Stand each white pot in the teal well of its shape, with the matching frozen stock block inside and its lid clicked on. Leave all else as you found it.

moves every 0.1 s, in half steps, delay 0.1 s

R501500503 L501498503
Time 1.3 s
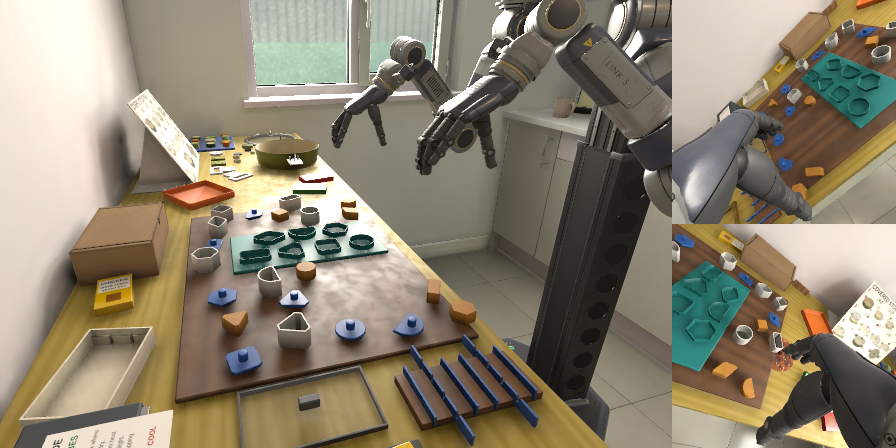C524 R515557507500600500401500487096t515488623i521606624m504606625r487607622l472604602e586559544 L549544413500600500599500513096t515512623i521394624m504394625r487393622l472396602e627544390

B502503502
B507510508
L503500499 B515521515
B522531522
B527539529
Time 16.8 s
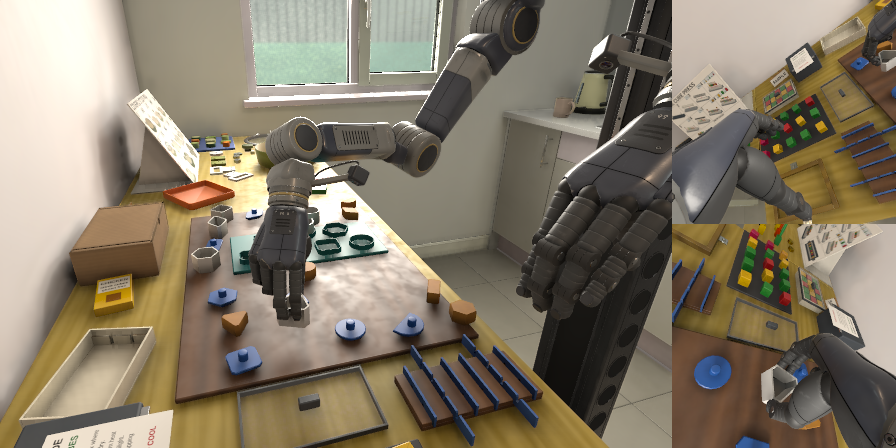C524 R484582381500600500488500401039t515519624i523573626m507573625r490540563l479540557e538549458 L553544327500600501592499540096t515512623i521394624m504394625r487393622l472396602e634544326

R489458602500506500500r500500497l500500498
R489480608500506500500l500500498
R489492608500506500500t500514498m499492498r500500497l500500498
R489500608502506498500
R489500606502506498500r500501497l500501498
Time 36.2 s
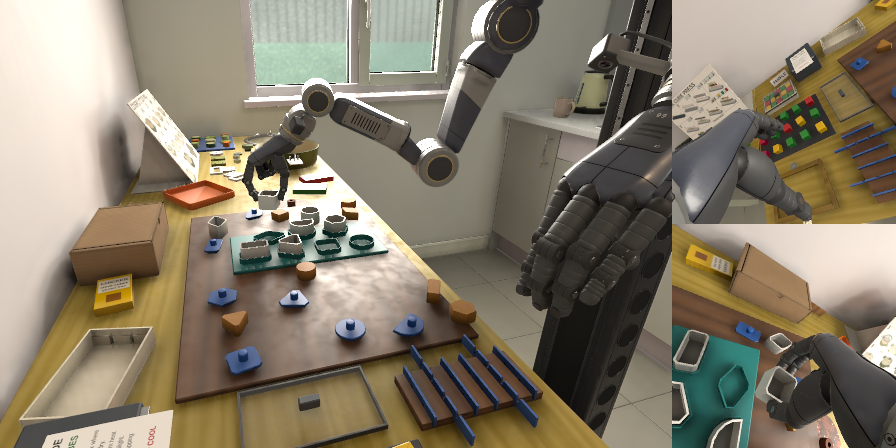C524 R464576463500600500400500504037t515519624i523571625m506570626r490541557l479540552e555561477 L553544327500600500592499540096t515512623i521394624m504394625r487393622l472396602e634544326

R587500447500476498500
R585502447500476500500r500502499l500501499
R585510447500476500500
R579528451500476498500
R569542459498478498500
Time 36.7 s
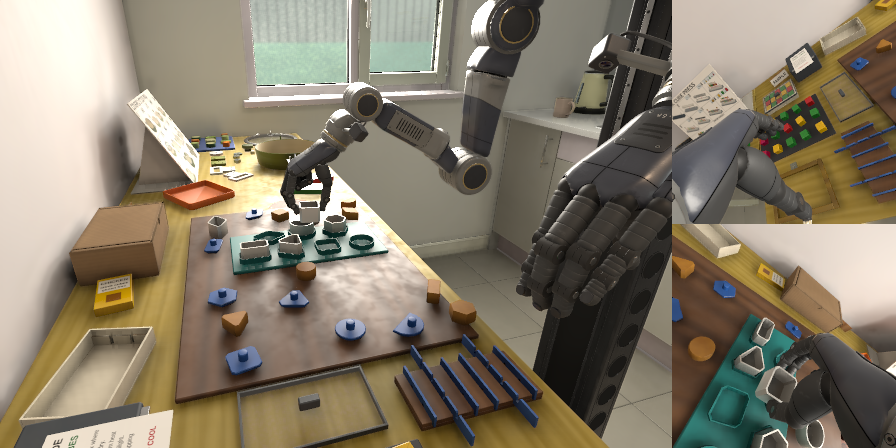C524 R489579447500600501402500480037t515519624i523571625m506570626r490543556l478542551e577567477 L553544327500600500592499540096t515512623i521394624m504394625r487393622l472396602e634544326

R546540473498486500500
R520530490500494500500
R506516498
hold
hold
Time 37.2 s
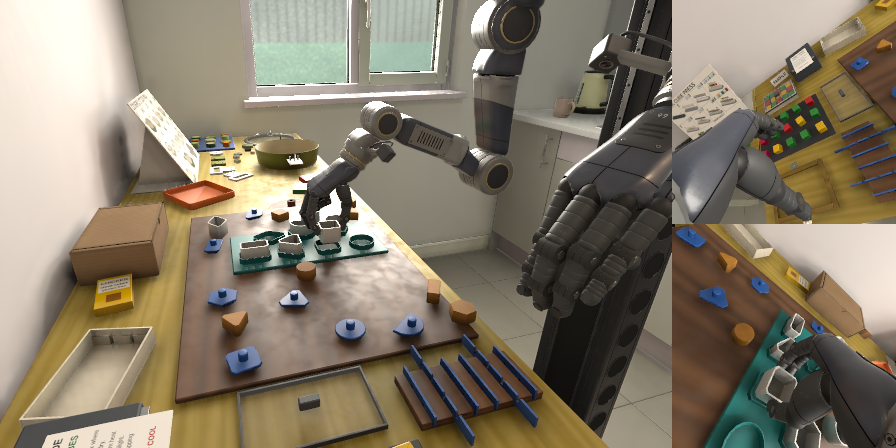C524 R495586443500600501404500473037t515519624i523571625m506570626r490543556l478542551e585567477 L553544327500600500592499540096t515512623i521394624m504394625r487393622l472396602e634544326

hold
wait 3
R500500504
hold
hold
Rt500514498i500493499
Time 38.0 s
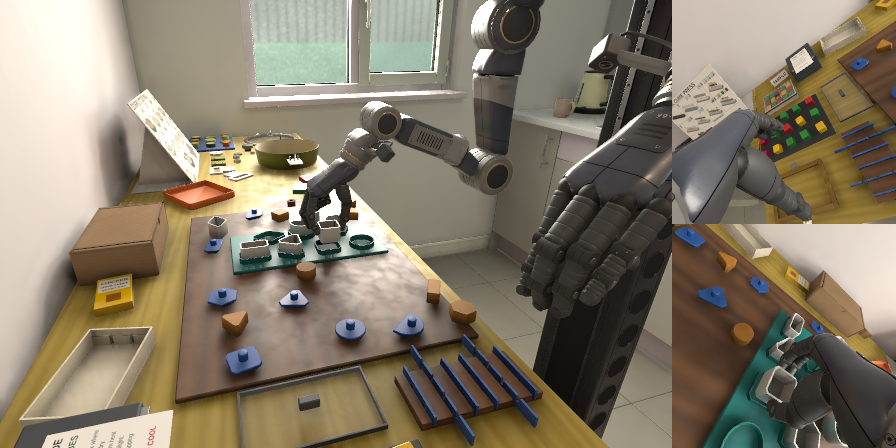C524 R495586443500600501404500473037t515519624i523571625m506570626r490543556l478542551e585567477 L553544327500600500592499540096t515512623i521394624m504394625r487393622l472396602e634544326

hold
R500504502500496500500
R498514500498494500500
R498522500498494500500t500508499i499497499m500496499
R500524502t501500500i499500500m500499500
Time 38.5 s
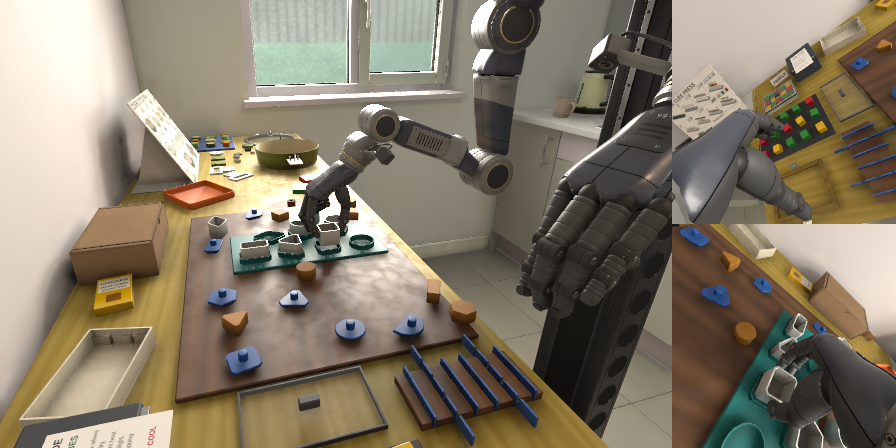C524 R494589443500600500405500470037t514518624i524571625m506571626r490543556l478542551e586567477 L553544327500600500592499540096t515512623i521394624m504394625r487393622l472396602e634544326

R502518502t500499500i500502500m500502500
R502510502t500498500i500503500m500503500
Rt500497500i501504500m500504500
Rt500493500i500508500m500509500r500499502l500499501
R500490502t500496500m500507500r500496504l501497503
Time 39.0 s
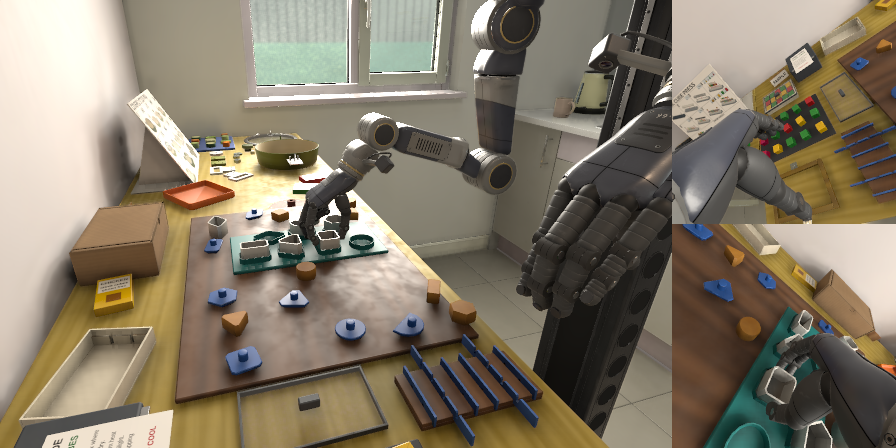C524 R494592443500600500405500469047t514514625i524576626m506576626r490543556l478542551e587567477 L553544327500600500592499540096t515512623i521394624m504394625r487393622l472396602e634544326

R500474502t501499500r500499505l500499504
R492458506r500499503l500499503
R474446510r500501505l501499505
R448452521500498500500t500501500
R422476529500496500500l501500504
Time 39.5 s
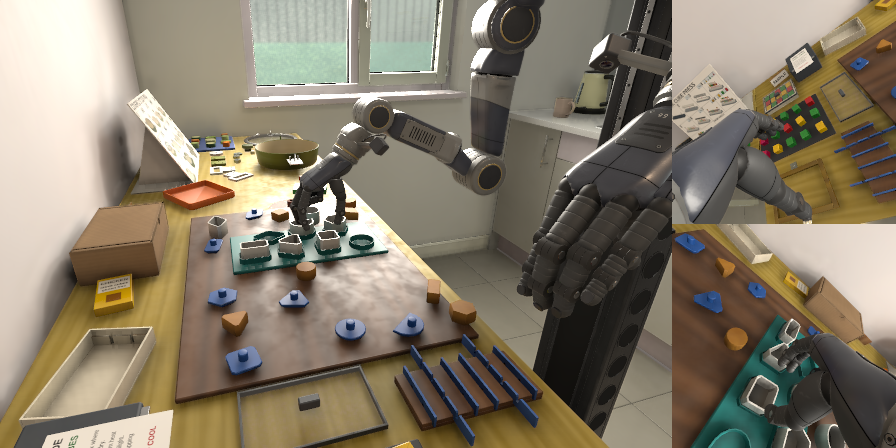C524 R488581445500600500405500469053t515513625i524581625m506581626r490541563l479539558e577567477 L553544327500600500592500540096t515512623i521394624m504394625r487393622l472396602e634544326

R408492535500496500500i500499500r500500502
R402498537500496500500
R402498539r500499501
R404498539500498502500r500499501
R404498537500496502500
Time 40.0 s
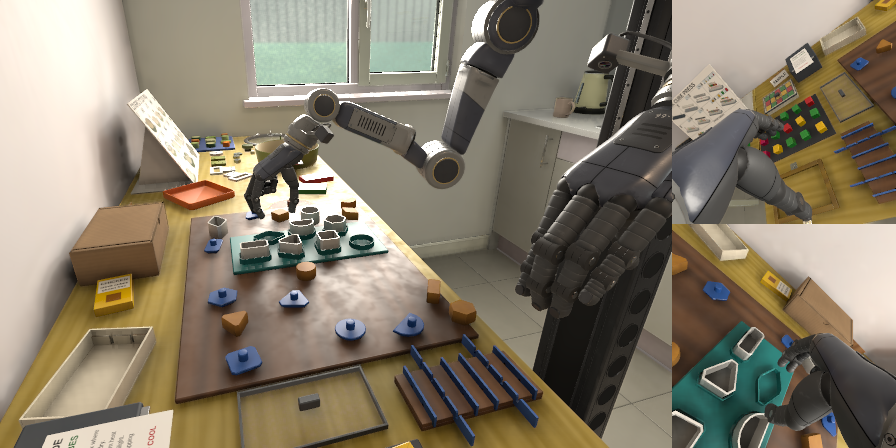C524 R462580455501600500406501466052t515513625i524580625m506581626r490541566l479539560e554561477 L553544327500600500592500540096t515512623i521394624m504394625r487393622l472396602e634544326

R404498535e420460517
R404506535500496502500
R404518537500496502500
R418524531
R440528523500498502500
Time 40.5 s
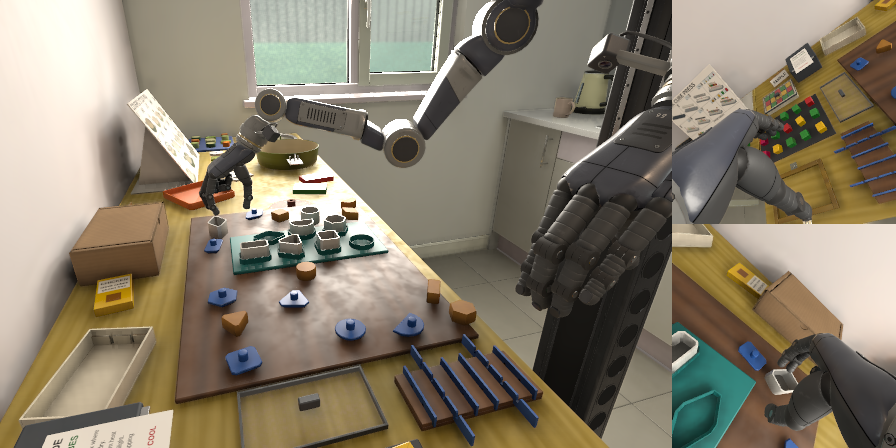C524 R436583464501600500407501462052t515513625i524580625m506581626r490540566l479539560e534549481 L552544327500600500592500540096t515512623i521394624m504394625r487393622l472396602e634544326

R466522514
R488510506
hold
hold
hold
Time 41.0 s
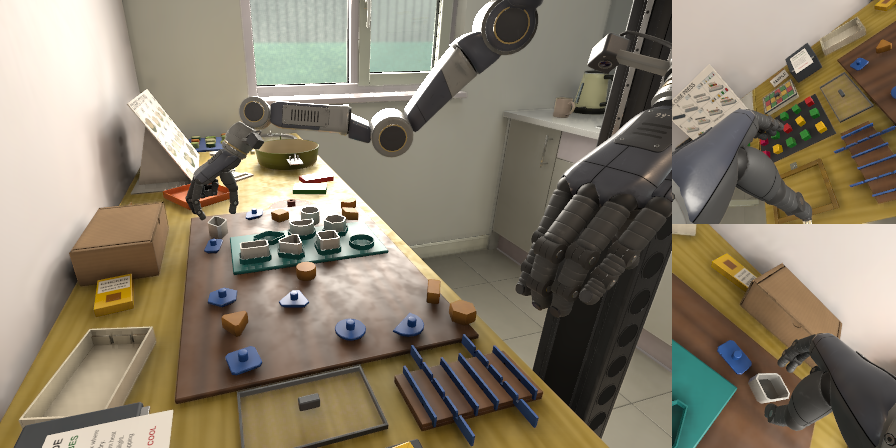C524 R431586466500600500408500462052t515513625i524580625m506581626r490540566l479539560e531545481 L553544327500600500592500540096t515512623i521394624m504394625r487393622l472396602e634544326

hold
hold
R504500498
hold
hold
hold
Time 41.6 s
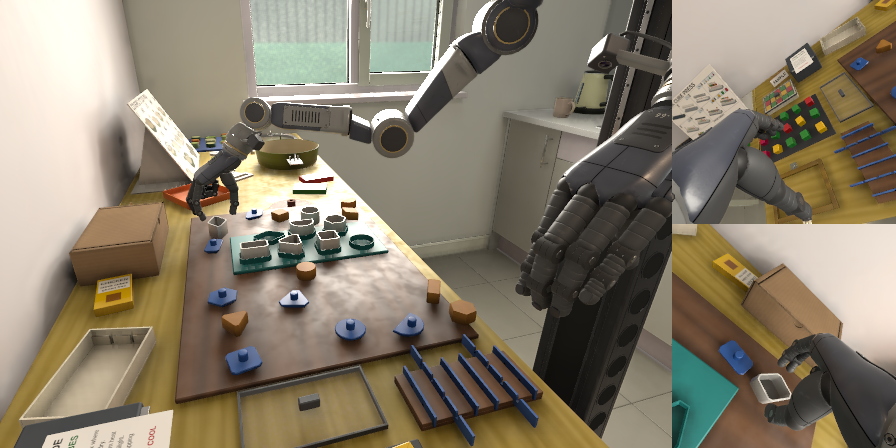C524 R431587466500600500408500462052t515513625i524580625m506581626r490540566l479539560e531546481 L553544327500600500592499540096t515512623i521394624m504394625r487393622l472396602e634544326

R498512502
R496526504t500504500i500496500m500495500
R498530504t500505500i500495500m500494500
R502524502t500505500i500495500m500494500
R502516500t500505500i500495500m500494500
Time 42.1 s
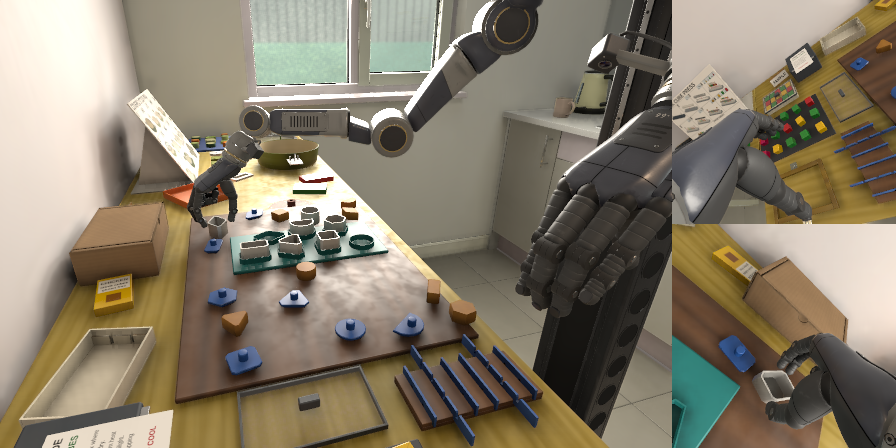C524 R431592466500600500408500462043t515518625i524575626m506575626r490540566l479539560e531546481 L553544327500600500592499540096t515512623i521394624m504394625r487393622l472396602e634544326

R502508500t500504500i500495500m500494500
Rt500504500i500495500m500494500
R502496502t500499500i500494500m500499499
R504482502500498500500t500505499i500498499m500497498
R504462500500496500500t501511498i499497499m500495498r500500498l500500498
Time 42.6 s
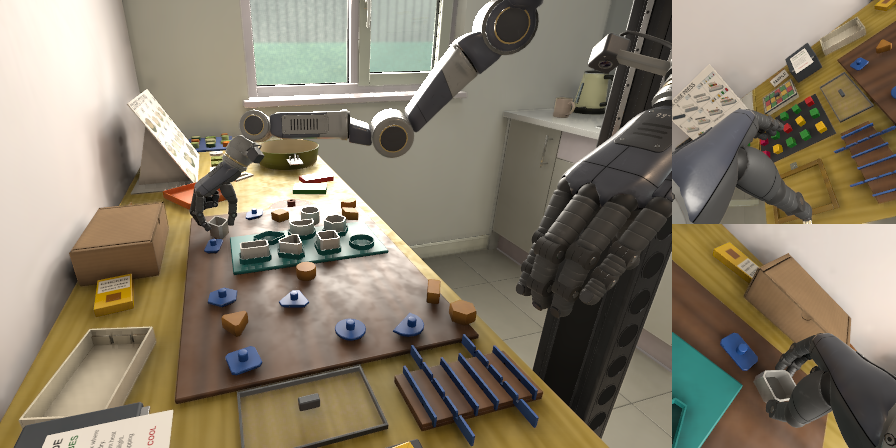C524 R431592466500600500408500461037t515518625i524570626m506571625r490540566l479539560e531546481 L553544327500600500592499540096t515512623i521394624m504394625r487393622l472396602e634544326

R512438496500486500500t501513498r500500497
R520426494500474500500t501511498r500500497l501500497
R526444492500466500500i500496499r500500497
R530470490500462500500t500511498i500495499m500494498r500500497l501501497
R530488490500462500500t500512498i499494499m500493498r500500497
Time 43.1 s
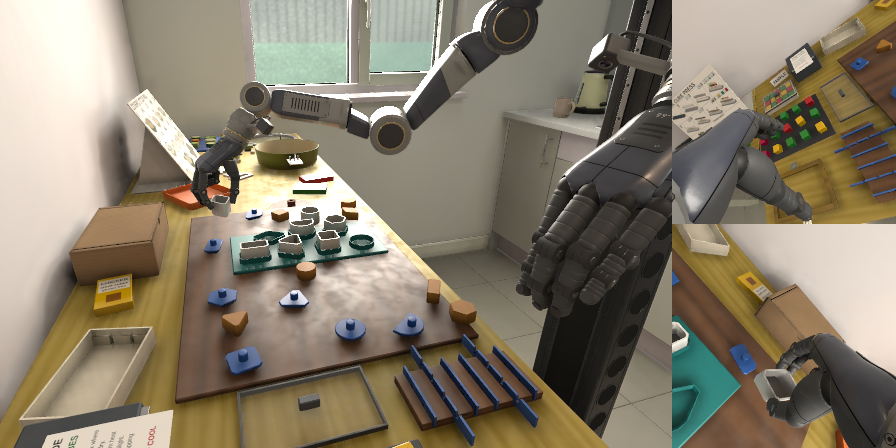C524 R436578464500600501420500440035t515520624i524571625m506571625r490540562l479540556e530544483 L553544327500600500592500540096t515512623i521394624m504394625r487393622l472396602e634544326

R530496490498462500500t500513498r500500497l500500498
R532498490498462500500r500500497l500500498
R532500490500462500500l500500498
R532500490500462500500r500501498l500501498
R530498490500462498500
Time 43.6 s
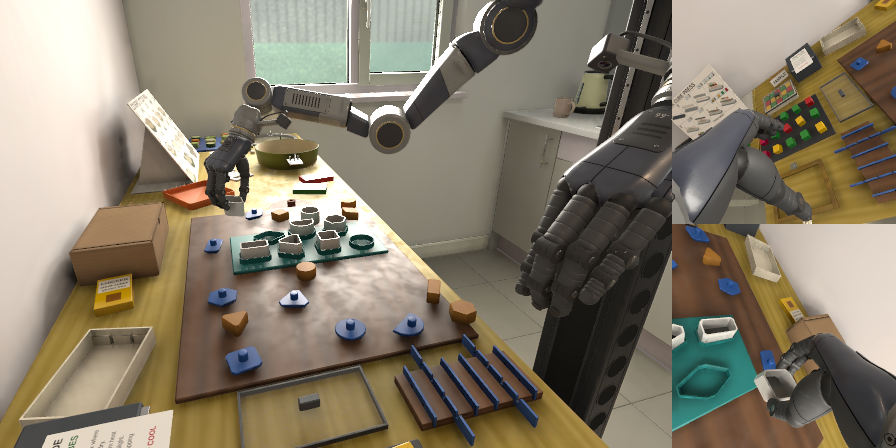C524 R444578461499600500447500415035t515521625i524571625m506571625r491540558l479540552e530544485 L553544327500600500592499540096t515512623i521394624m504394625r487393622l472396602e634544326

R532498490500462498500
R532498490500462500500t501513497r499501499l500501499
R532498490500464500500
R530498490500464500500
R532500490500462500500r500502499
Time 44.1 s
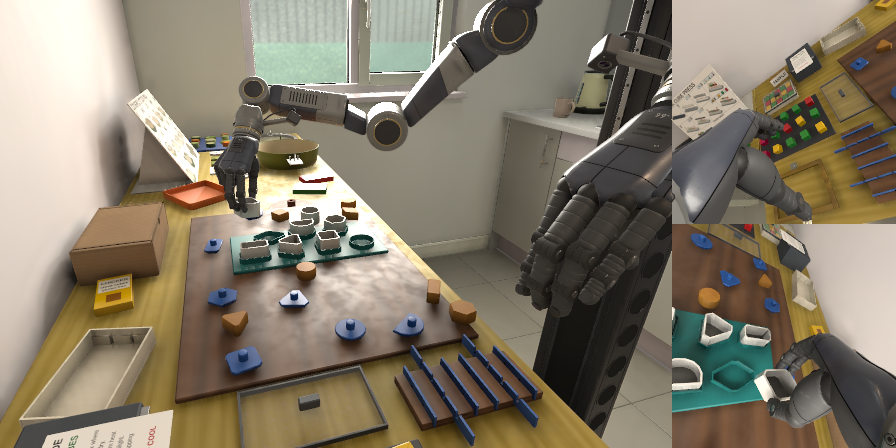C524 R452578458499600500479500402035t515521624i524571625m506571625r490542556l478542551e528542485 L553544327500600500592499540096t515512623i521394624m504394625r487393622l472396602e634544326

R532500488500462498500
R532498488500462498500
R530500490498462500500
R530516492500464500500
R528530492500466500500
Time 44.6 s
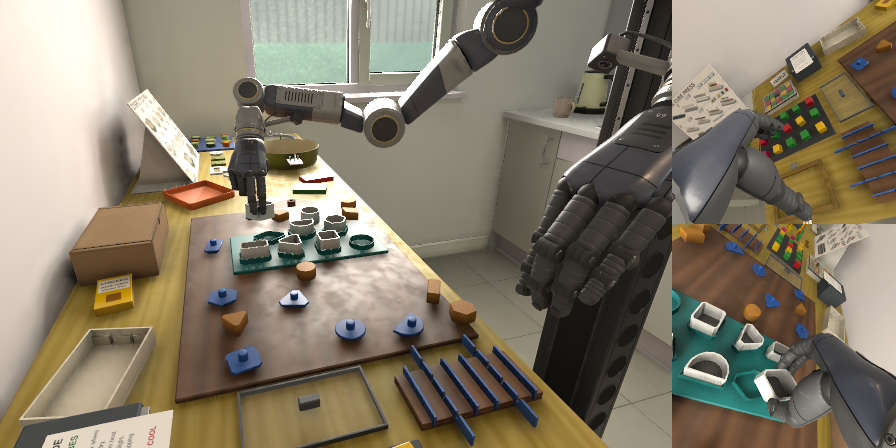C524 R460580455500600500515500401035t515521624i524571625m506571625r490543556l478542551e527540485 L553544327500600500592499540096t515512623i521394624m504394625r487393622l472396602e634544326

R518534494500476500500
R510530496500486498500
R504518500
R502504502
hold
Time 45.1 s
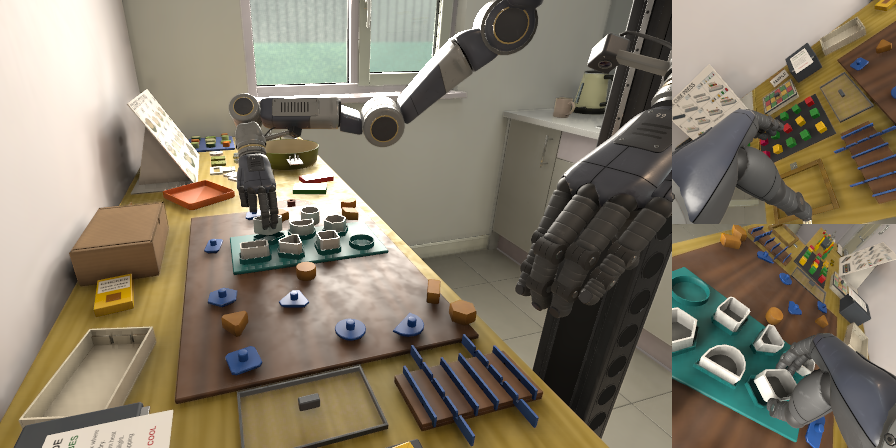C524 R462586454500600500528500404035t515521624i524571625m506571625r490543556l478542551e526540484 L553544327500600500592499540096t515512623i521394624m504394625r487393622l472396602e634544326

hold
hold
hold
R502510500500502502500
R504520500t500510499i500495499m500495499
R504524502t500503500i500498500m500498500
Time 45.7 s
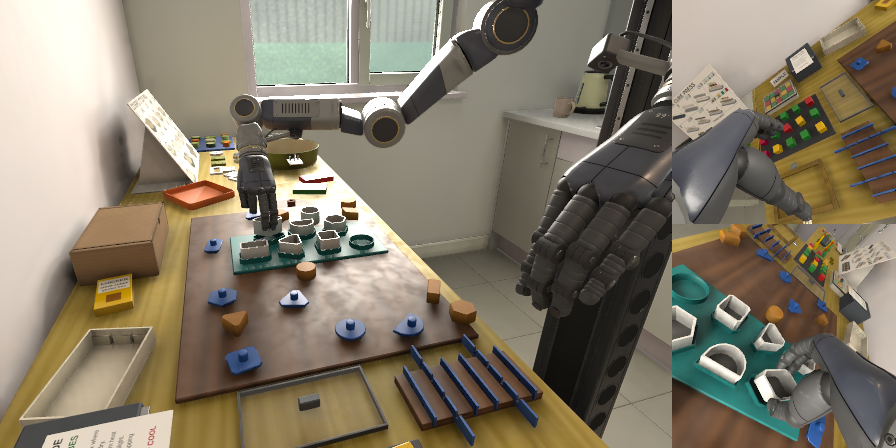C524 R462588454500600500527500404035t515521624i524571625m506571626r490543556l478542551e527541484 L553544327500600500592499540096t515512623i521394624m504394625r487393622l472396602e634544326

R502520502t500499500i500501500m500501500
R502512500t500498500i499502500m500502500
R502504500t500497500i500504500m500503500
Rt500496500i500505500m500504500
R502496500t500495500i500507500m500507500r500498504l500498504
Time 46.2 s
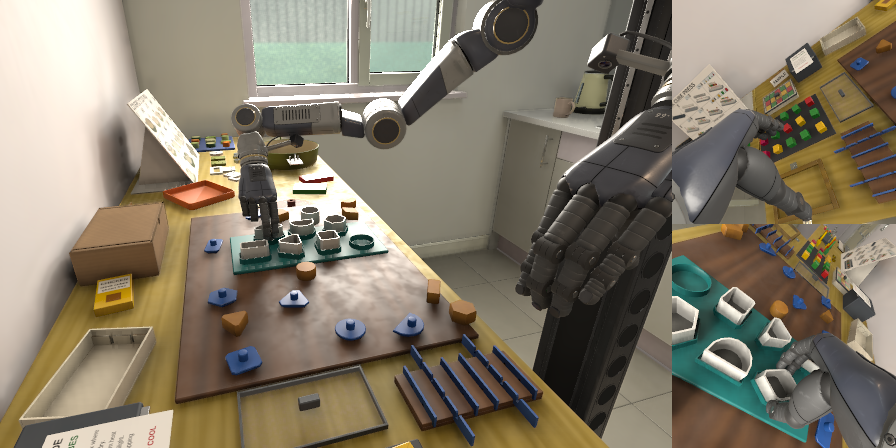C524 R462592454500600500527500404043t515517625i524575626m506574626r490543556l478542551e527541483 L553544327500600500592499540096t515512623i521394624m504394625r487393622l472396602e634544326

R502480502t500497500i500505500l500499503
R506462504500502500500r500498507l501498506
R518454520500512500500r500500504
R533458542500524500500t500497500i500503500m500503500r500500504l501499504
R551474565500532500500l500500502
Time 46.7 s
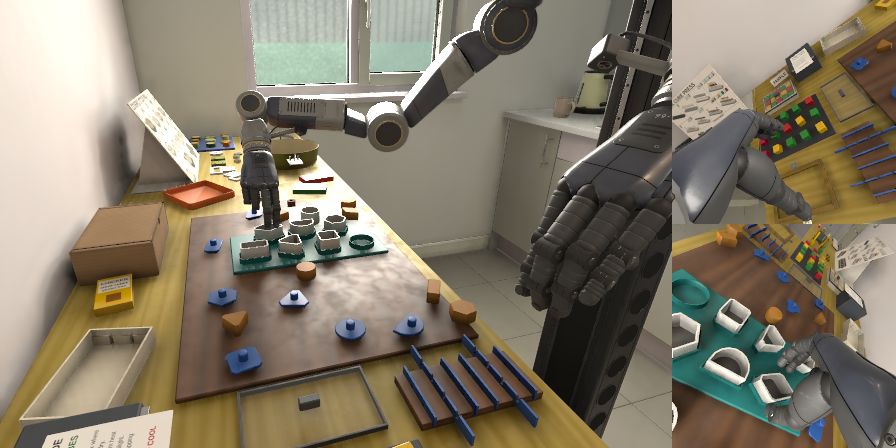C524 R465583458499600500518500402052t515513625i524581626m506581626r490541563l479539558e532545486 L553544327500600500592499540096t515512623i521394624m504394625r487393622l472396602e634544326

R563492581500536498500r500500502
R567504587500538498500l500500501
R563510583500536500500r500499501
R551518565500532500500r500499501
R537524544500524498500
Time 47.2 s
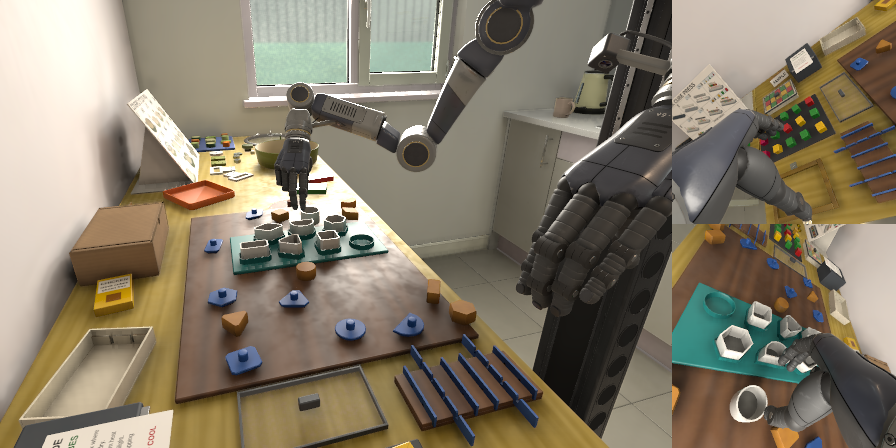C524 R481584479499600500484500401057t515511625i524583626m506583626r490540566l479539559e551558490 L553544328500600500592500540096t515512623i521394624m504394625r487393622l472396602e634544326

R518516522500514498500
R506506508
hold
hold
R500512502
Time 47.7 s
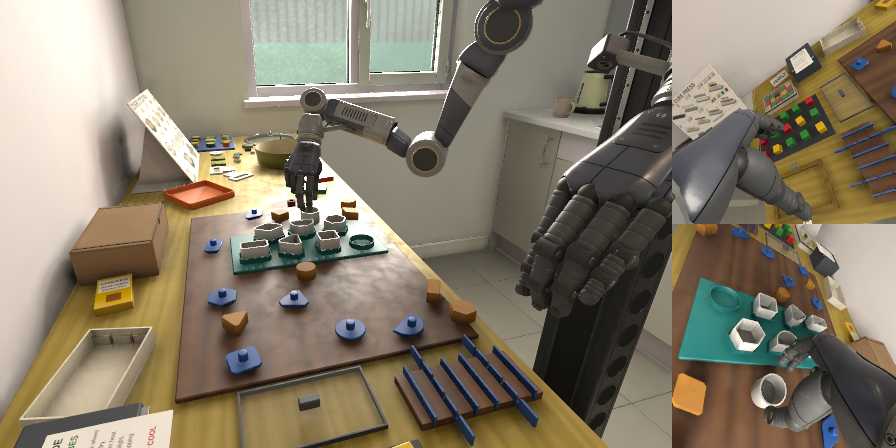C524 R484587482500600500478500402057t515511625i524583626m506583626r490540566l479539559e554560490 L553544327500600500592499540096t515512623i521394624m504394625r487393622l472396602e634544326

R498526504t500504500i500496500m500495500
R500530504t500505500i500495500m500494500
R500524502i500495500m500494500
R502516500t500504500i500495500m500494500
R502508500t500504500i500494500m500494500
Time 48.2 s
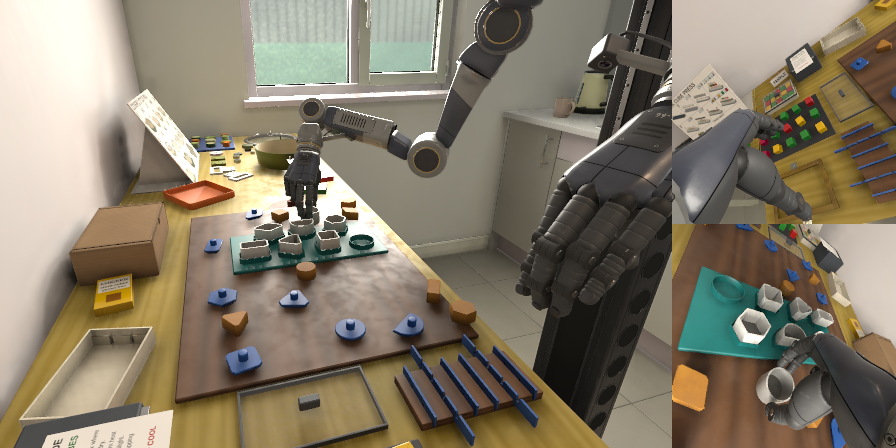C524 R483593483500600500478500402045t515516625i524577626m506575626r490540566l479539559e555560489 L553544327500600500592499540096t515512623i521394624m504394625r487393622l472396602e634544326

R502502500t500504500i500494500m500494500
R502498500t500499500i500494500m500499500
R502486500t500504499i500498499m500497498
R504470498t501510498i499497499m500496498r500501498l500500498
R516448486t501516498i499496499m500494498r500500497l501500497
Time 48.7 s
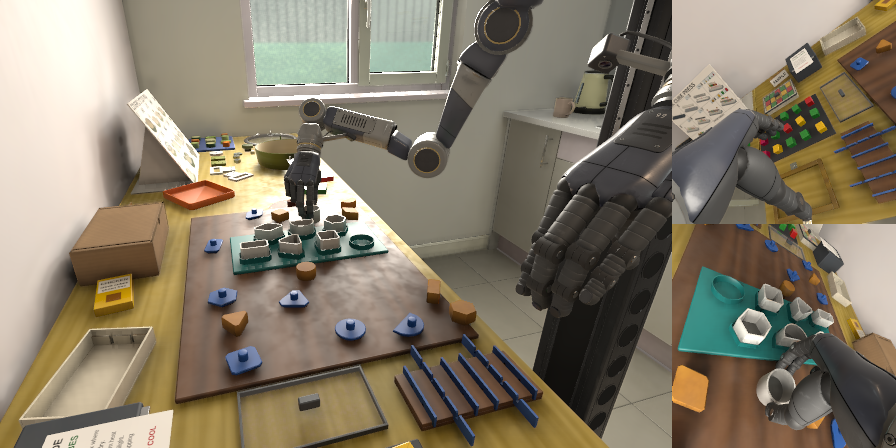C524 R483590482500600500478500402041t515516624i524573625m506572625r490540565l479539559e555560490 L553544327500600500592499540096t515512623i521394624m504394625r487393622l472396602e634544326

R532434468t501515498i499495499r500500497
R547438447i499493499m500493498r500500497l501501497
R559454435r500500497
R563476431r500500497l500500498
R563492429r500500497l500500498
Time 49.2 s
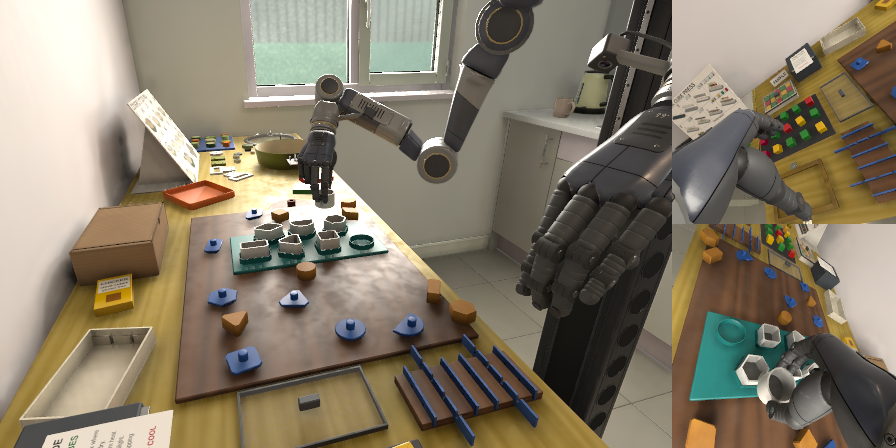C524 R496577468500600500478500402040t515518624i524573626m506572625r490540561l479540555e562564484 L553544327500600500592499540096t515512623i521394624m504394625r487393622l472396602e634544326

R563502429
R563510431r500501497l500501498
R557526437
R547538447
R532536468r499501499l500501499
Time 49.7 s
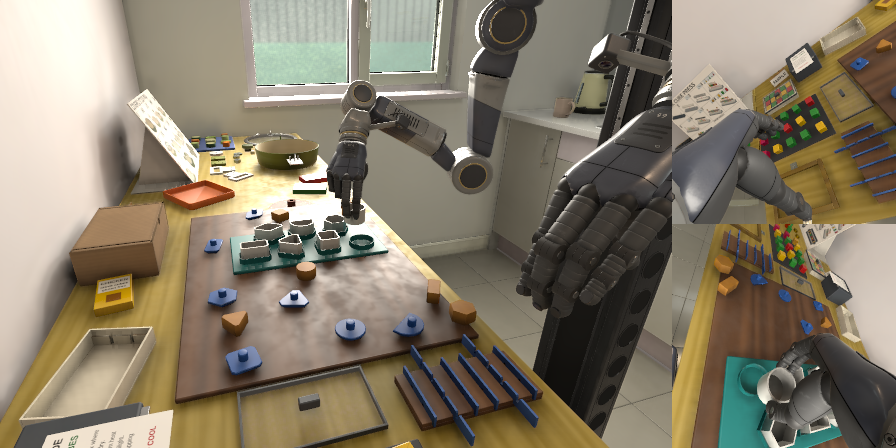C524 R511582450500600500478500402040t515518624i524573626m506572625r491541557l479541552e580567478 L553544327500600500592499540096t515512623i521394624m504394625r487393622l472396602e634544326

R516526488
R506514498
Rt500514498r500501499
hold
hold
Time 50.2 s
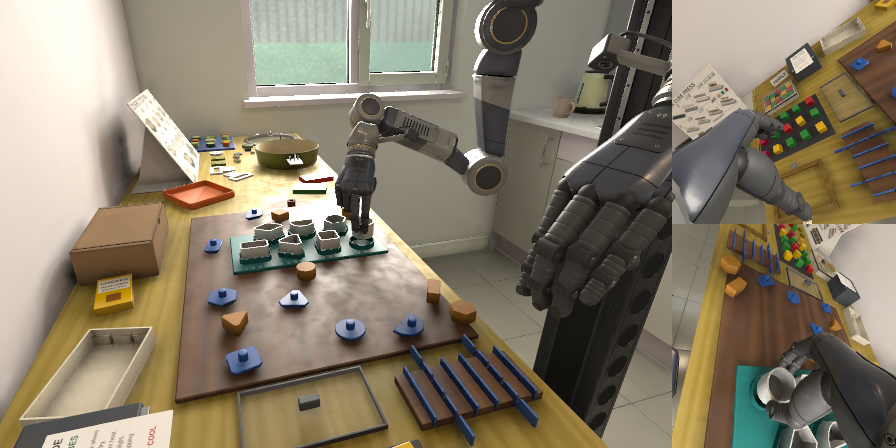C524 R513586448500600500478500402040t515518624i524573626m506572625r490542556l478541551e584567477 L553544327500600500592499540096t515512623i521394624m504394625r487393622l472396602e634544326

hold
R500498502
R500498504
hold
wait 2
R500510500
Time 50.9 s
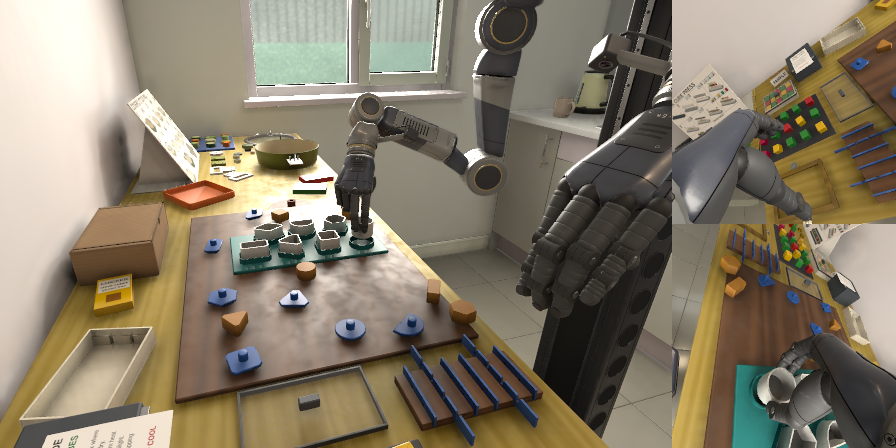C524 R513586449500600500478500402040t515518624i524573626m506572625r490542556l478541551e583567477 L553544327500600500592499540096t515512623i521394624m504394625r487393622l472396602e634544326

R500520500t500510498i500495499m500495499
R502524500t500503500i500498500m500498500
R502522500t500499500i500501500m500501500
R502514502t500498500i500502500m500502500
R500506502t500497500i500504500m500503500
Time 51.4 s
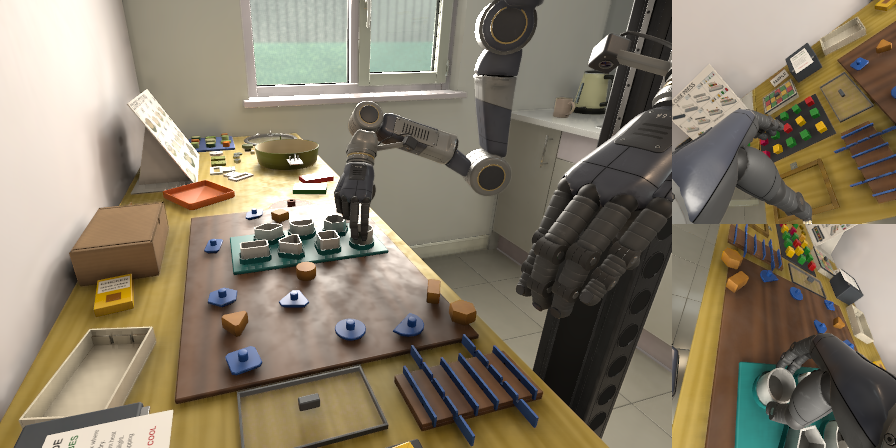C524 R513591448500600500478500402043t514516625i524574626m506574626r490542556l478541551e586567477 L553544327500600500592499540096t515512623i521394624m504394625r487393622l472396602e634544326

R500502502t500496500i500504500m500504500
R500498502t500495500i500507500m500507500r500500503l500499502
R502482502t500497500r500499504l500498505
R504466498r500500505l500499504
R512452484t501500500r500500504
